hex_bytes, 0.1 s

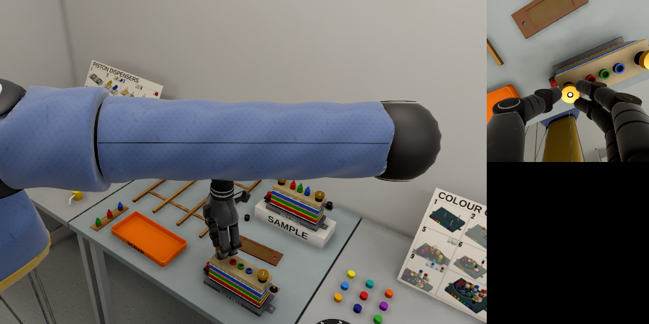R -4 816 783, 2 100 -4, 50 -4 -86, 19, tips 0 -21 176, 15 21 177, -15 21 177. Base. Camera 948, 4 56 83, 100 -7 0

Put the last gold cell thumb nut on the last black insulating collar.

80E8028018027E2A71F9B800800800800800800800800800800800800
